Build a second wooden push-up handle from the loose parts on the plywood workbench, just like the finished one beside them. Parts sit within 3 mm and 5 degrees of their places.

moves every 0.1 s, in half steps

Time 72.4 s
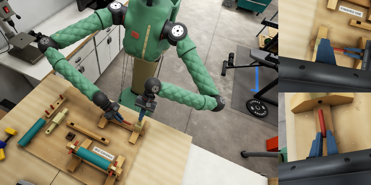C556 R494740352562574472461498408011e369676453 L520701339479584450408500539000e646705379

R537530489500510480500
R533526489
R523514492498502498500
hold
R500498504500500500500
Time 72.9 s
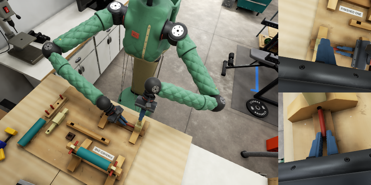C556 R500745350566569470458500409011e372684451 L520701339479584450408500539000e646705379

hold
hold
R504494500498500498500
R510492497
R512494497498502498500
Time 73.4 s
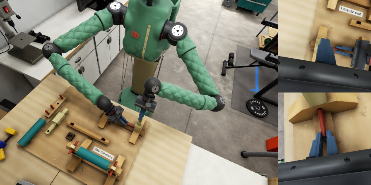C556 R501745349566568470458500409011e373685450 L520701339479584450408500539000e646705379

R512496497
R512498497
R514496497
hold
hold
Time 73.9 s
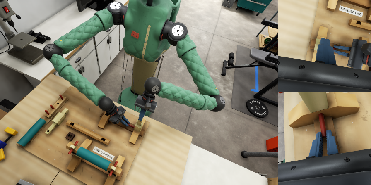C556 R504744348566568469457500410011e375685448 L520701339479584450408500539000e646705379

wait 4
R500496504
hold
hold
R510496497
R523496492
R531496491
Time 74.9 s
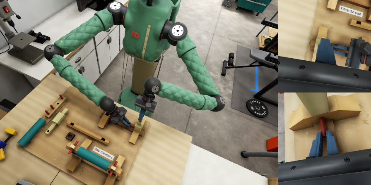C556 R507744347566568469458500409011e376685447 L520701339479584450408500539000e646705379

R529498491
R529498489
R527496491e526506476
R519496494e522502480
R510496497
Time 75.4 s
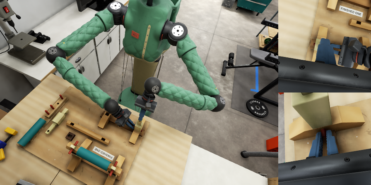C556 R513744344566568469458500409011e381684442 L520701339479584450408500539000e645705379

R504496500
R502496502498500500510
hold
hold
hold
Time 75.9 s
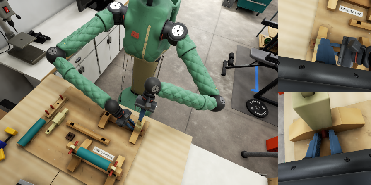C556 R514744344566568469458500409021e382684441 L520701339479584450408500539000e645705379

R495496506 L500504502
R477486514 L500484502
R458474522502502500500 L506464503
R453466526504514500500 L536450499498500500500
R461464526506528501500 L571452497
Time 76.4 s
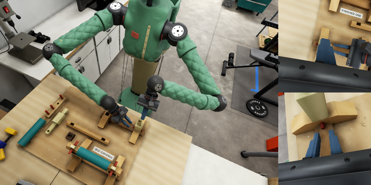C556 R506740347564569466452501412021e376681446 L524695338480584450408500539000e647702379

R471468527508534503500 L601466495498500502500
R469472529508536505540 L617482491498500502500
R465478533508536505540e480478518 L620498489e613454575
R454480536510538503540e475486526 L618506487498500500500e611442583
R448484541510538503531e473500532 L610514488498500500500
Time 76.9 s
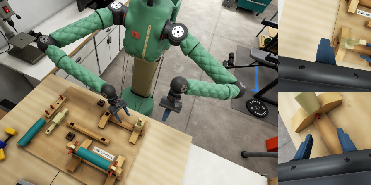C556 R497734355548574453426505433065e369673452 L554693335479583449408500539000e676689397

R443488547508538503500e475508534 L607524490498500500500
R441490551508538503500e475504534 L603538490496500500500
R441490553508538503500e475500534 L597550491
R443492555510538503500 L571554495498500502500
R441494555510538503500 L545548496
